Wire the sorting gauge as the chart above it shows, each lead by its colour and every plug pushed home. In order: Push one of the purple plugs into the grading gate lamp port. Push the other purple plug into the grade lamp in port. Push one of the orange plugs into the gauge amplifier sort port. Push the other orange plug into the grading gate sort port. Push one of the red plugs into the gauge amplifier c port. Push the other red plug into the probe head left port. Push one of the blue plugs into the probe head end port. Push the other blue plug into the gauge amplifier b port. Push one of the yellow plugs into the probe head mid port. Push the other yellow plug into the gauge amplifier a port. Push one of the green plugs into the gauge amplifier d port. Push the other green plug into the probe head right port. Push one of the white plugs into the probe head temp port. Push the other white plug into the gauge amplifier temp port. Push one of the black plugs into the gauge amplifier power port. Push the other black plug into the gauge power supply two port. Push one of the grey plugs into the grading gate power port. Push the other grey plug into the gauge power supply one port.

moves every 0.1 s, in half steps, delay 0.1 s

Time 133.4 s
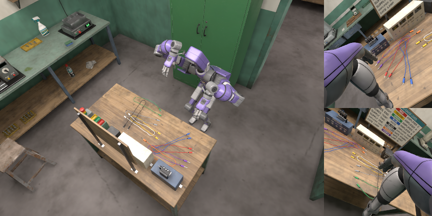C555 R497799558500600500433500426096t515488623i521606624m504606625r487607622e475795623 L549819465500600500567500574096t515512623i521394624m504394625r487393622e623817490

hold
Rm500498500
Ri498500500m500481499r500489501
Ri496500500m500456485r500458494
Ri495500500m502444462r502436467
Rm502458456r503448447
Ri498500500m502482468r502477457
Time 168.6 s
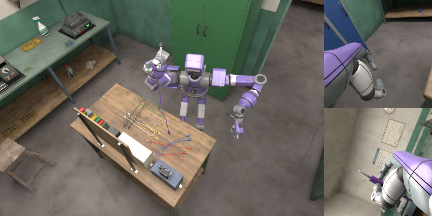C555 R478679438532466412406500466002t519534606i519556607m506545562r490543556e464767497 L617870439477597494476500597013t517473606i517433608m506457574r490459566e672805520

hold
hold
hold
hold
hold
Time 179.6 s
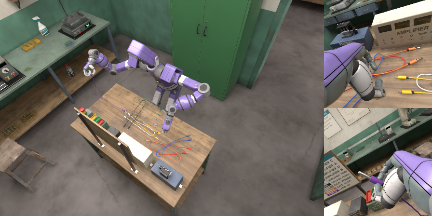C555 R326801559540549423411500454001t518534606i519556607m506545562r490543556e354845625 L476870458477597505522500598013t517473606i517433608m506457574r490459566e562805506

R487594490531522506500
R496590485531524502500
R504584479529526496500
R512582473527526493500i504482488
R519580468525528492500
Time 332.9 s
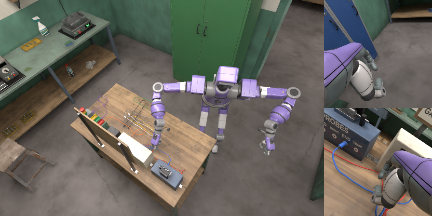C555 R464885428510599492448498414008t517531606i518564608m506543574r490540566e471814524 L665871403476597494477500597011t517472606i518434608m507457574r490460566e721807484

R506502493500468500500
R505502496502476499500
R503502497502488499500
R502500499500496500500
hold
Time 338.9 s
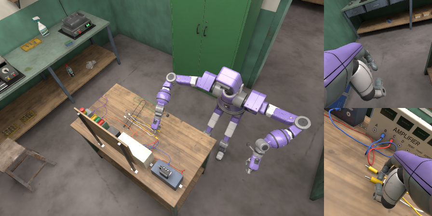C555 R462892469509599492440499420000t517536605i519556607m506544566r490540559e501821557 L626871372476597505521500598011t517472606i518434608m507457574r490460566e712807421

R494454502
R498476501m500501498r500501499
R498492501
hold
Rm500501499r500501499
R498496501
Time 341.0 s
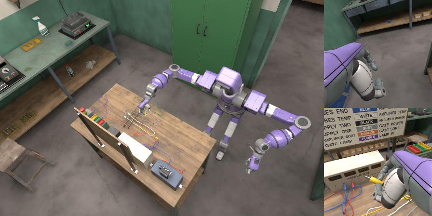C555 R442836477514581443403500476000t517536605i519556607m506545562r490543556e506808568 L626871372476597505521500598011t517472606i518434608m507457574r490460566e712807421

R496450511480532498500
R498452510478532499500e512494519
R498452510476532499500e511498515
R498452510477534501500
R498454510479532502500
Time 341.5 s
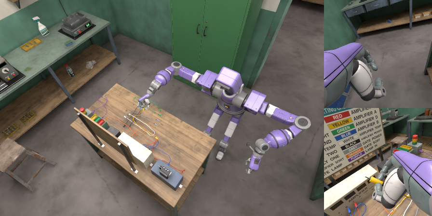C555 R440822479496568426400500505000t517536605i519556607m506545562r490543556e510806573 L626871372476597505521500598011t517472606i518434608m507457574r490460566e712807421

R499454509480532504500
R499454509480532504500
R498452510479532507500
R497450508480532509500
R497446508480532509500
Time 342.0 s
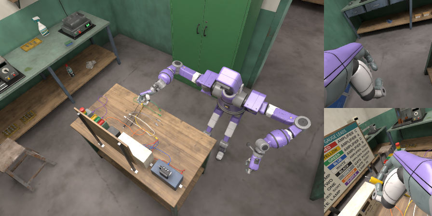C555 R439809481470552420406499535000t517536605i519556607m506545562r490543556e511805575 L626871372476597505521500598011t517472606i518434608m507457574r490460566e712807421

R496442506480532509500
R496438506481534511500
R496436506481534512500
R494430507484534513500
R492424508485532515500
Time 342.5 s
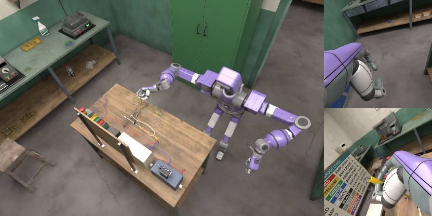C555 R437792484442534425421500561000t517536605i519556607m506545562r490543556e507807569 L626871372476597505521500598011t517472606i518434608m507457574r490460566e712807421

R490416507486532517500
R487410506486532517500
R489406505487532516500e466494421
R492400506488532518500e472482419
R498396505487530521500
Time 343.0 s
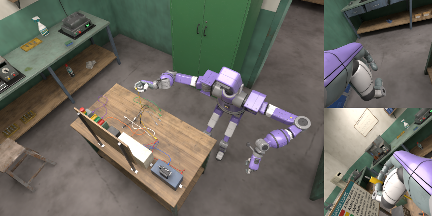C555 R433771486421516440440500580000t517536605i519556607m506545562r490543556e498808551 L626871372476597505521500598011t517472606i518434608m507457574r490460566e712807421

R506396504488526523500
R516396502489520524500
R526396500489514524500e498466449
R535400500491506524500e501462462
R541402500491502524500e503464466
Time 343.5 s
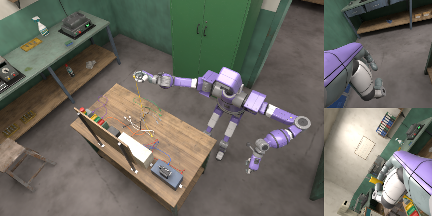C555 R435740488409492460460500592000t517536605i519556607m506545562r490543556e494800533 L626871372476597505521500598011t517472606i518434608m507457574r490460566e712807421

R544404496491502524500e505466465
R546400496491500524500e508456462
R545402489493500518500e512450458
R546404485495500513500e518444455
R545404478496500511500
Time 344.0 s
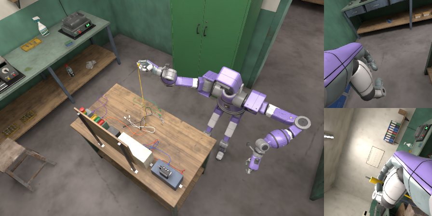C555 R447713487412471463461500592000t517536605i519556607m506545562r490543556e496789523 L626871372476597505521500598011t517472606i518434608m507457574r490460566e712807421

R544404475497500508500
R544408470
R545408468e550424450
R538422473
R529440481
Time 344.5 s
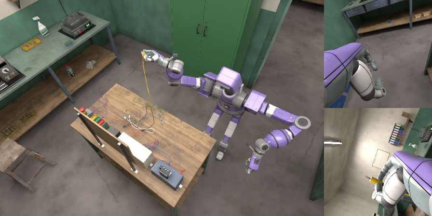C555 R459687480413466464461500592000t517536605i519556607m506545562r490543556e506770508 L626871372476597505521500598011t517472606i518434608m507457574r490460566e712807421

R514468487
hold
hold
hold
hold
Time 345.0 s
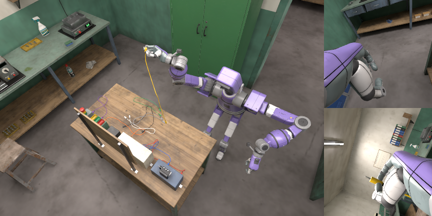C555 R463679477413466464461500592000t517536605i519556607m506545562r490543556e512763504 L626871372476597505521500598011t517472606i518434608m507457574r490460566e712807421

Rt504517490i504482487
hold
hold
hold
hold
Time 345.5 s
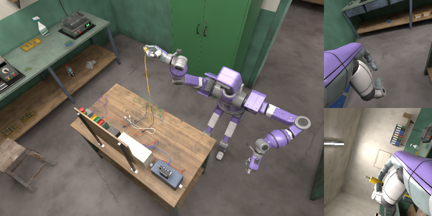C555 R463679477413466464461500592000t518536605i519556607m506545562r490543556e512764504 L626871372476597505521500598011t517472606i518434608m507457574r490460566e712807421

hold
hold
hold
hold
hold
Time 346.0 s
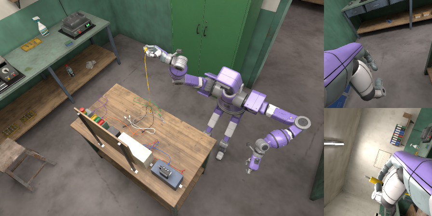C555 R463679477413466464461500592000t518536605i519556607m506545562r490543556e512764504 L626871372476597505521500598011t517472606i518434608m507457574r490460566e712807421

hold
hold
hold
hold
hold
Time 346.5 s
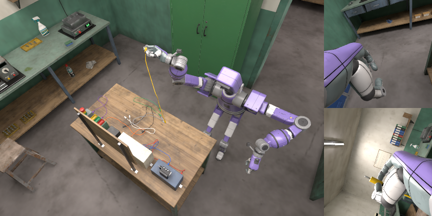C555 R463679477413466464461500592000t518536605i519556607m506545562r490543556e512764504 L626871372476597505521500598011t517472606i518434608m507457574r490460566e712807421

hold
hold
hold
hold
hold
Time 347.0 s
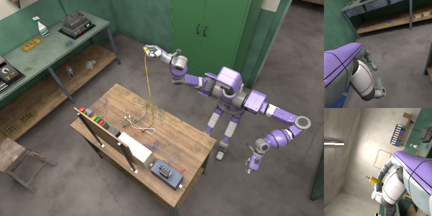C555 R463679477413466464461500592000t518536605i519556607m506545562r490543556e512764504 L626871372476597505521500598011t517472606i518434608m507457574r490460566e712807421

hold
hold
hold
hold
hold
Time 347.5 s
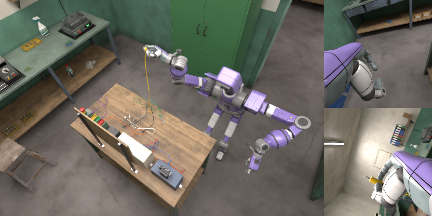C555 R463679477413466464461500592000t518536605i519556607m506545562r490543556e512764504 L626871372476597505521500598011t517472606i518434608m507457574r490460566e712807421

hold
hold
hold
hold
hold
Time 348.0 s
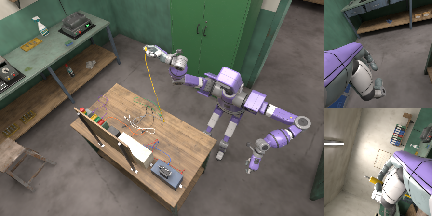C555 R463679477413466464461500592000t518536605i519556607m506545562r490543556e512764504 L626871372476597505521500598011t517472606i518434608m507457574r490460566e712807421

hold
hold
hold
hold
hold
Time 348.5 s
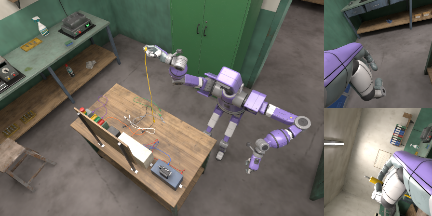C555 R463679477413466464461500592000t518536605i519556607m506545562r490543556e512764504 L626871372476597505521500598011t517472606i518434608m507457574r490460566e712807421

hold
hold
hold
hold
hold
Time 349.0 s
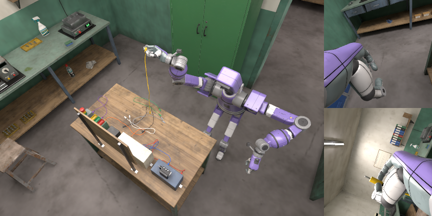C555 R463679477413466464461500592000t518536605i519556607m506545562r490543556e512764504 L626871372476597505521500598011t517472606i518434608m507457574r490460566e712807421

hold
hold
hold
hold
hold
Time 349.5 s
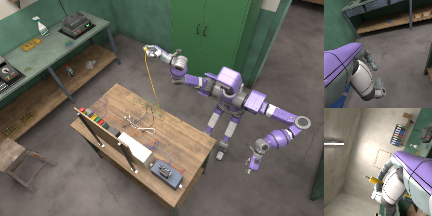C555 R463679477413466464461500592000t518536605i519556607m506545562r490543556e512764504 L626871372476597505521500598011t517472606i518434608m507457574r490460566e712807421

hold
hold
hold
hold
hold
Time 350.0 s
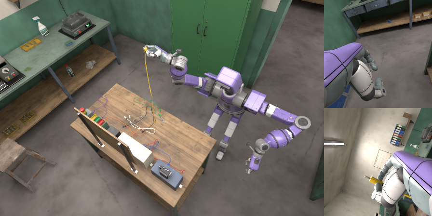C555 R463679477413466464461500592000t518536605i519556607m506545562r490543556e512764504 L626871372476597505521500598011t517472606i518434608m507457574r490460566e712807421

hold
hold
hold
hold
hold
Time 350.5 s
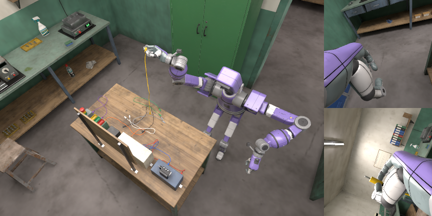C555 R463679477413466464461500592000t518536605i519556607m506545562r490543556e512764504 L626871372476597505521500598011t517472606i518434608m507457574r490460566e712807421

Rt503517491i504482486
hold
hold
hold
hold
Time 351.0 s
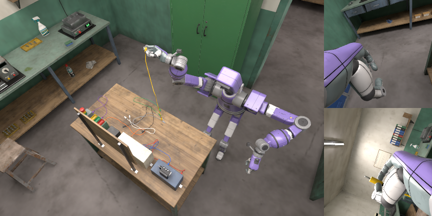C555 R463679477413466464461500592000t518536605i519556607m506545562r490543556e512764504 L626871372476597505521500598011t517472606i518434608m507457574r490460566e712807421

hold
hold
hold
hold
hold
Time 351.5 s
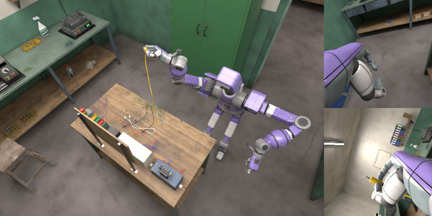C555 R463679477413466464461500592000t518536605i519556607m506545562r490543556e512764504 L626871372476597505521500598011t517472606i518434608m507457574r490460566e712807421

hold
hold
hold
hold
hold
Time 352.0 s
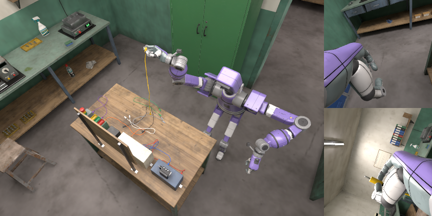C555 R463679477413466464461500592000t518536605i519556607m506545562r490543556e512764504 L626871372476597505521500598011t517472606i518434608m507457574r490460566e712807421

hold
hold
hold
hold
hold
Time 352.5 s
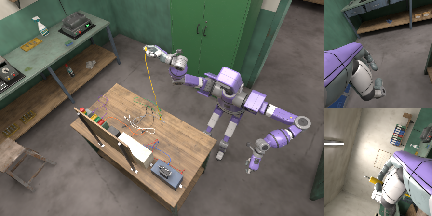C555 R463679477413466464461500592000t518536605i519556607m506545562r490543556e512764504 L626871372476597505521500598011t517472606i518434608m507457574r490460566e712807421

hold
hold
hold
hold
hold
